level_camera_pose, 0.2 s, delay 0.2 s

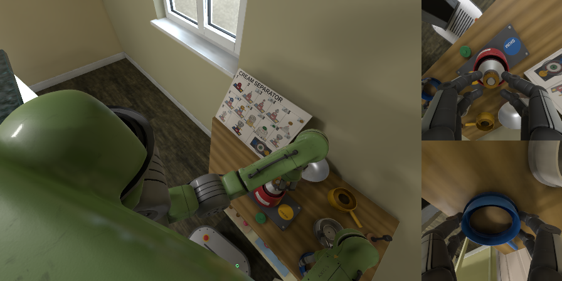R 404 800 -45, 1 97 -24, 100 0 6, 93, tips 18 -56 148, 18 53 147, -18 53 147, -18 -56 147. L 267 633 244, 0 100 1, 0 -1 100, 32, tips 19 24 146, 18 -24 147, -18 -24 146, -18 24 146. Base. Camera 1591, 0 83 56, 100 0 0
R601700239501597476600500506093t500500500i500500500m500500500r500500500 L567658311500600501500499600032t500500500i500500500m500500500r500500500 B500500500

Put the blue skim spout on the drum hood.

R601692242505597476598500519078t500515501i500478500m500476500r500528500 L564655316500600500490500599032t501500500
